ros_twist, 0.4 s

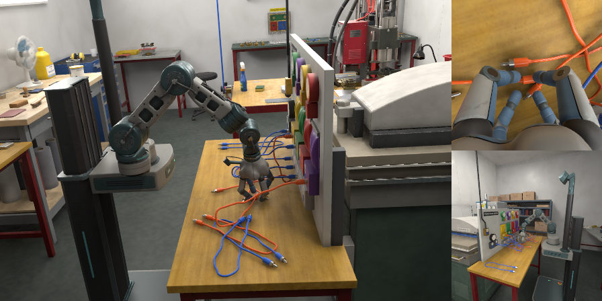R 511 -113 827, 7 21 -98, 87 47 16, 39, tips 0 -28 157, 28 0 157, 0 29 158, -28 0 158. Base. Camera 522 -1462 1522, -8 93 -36, 100 6 -7

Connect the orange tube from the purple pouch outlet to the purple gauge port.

twist: {linear: {x: -0.030, y: 0.020, z: 0.003}, angular: {x: 0.13, y: -0.03, z: 0.00}}
gripper: {position: 0.050}
thumb: {thumb_x: 0.000, thumb_y: -0.013, thumb_z: 0.000}
index: {index_x: 0.012, index_y: 0.000, index_z: 0.000}
middle: {middle_x: 0.000, middle_y: 0.017, middle_z: 0.000}
ring: {ring_x: -0.012, ring_y: 0.000, ring_z: 0.000}
cmd_vel: {linear: {x: 0.000, y: 0.000}, angular: {z: 0.000}}
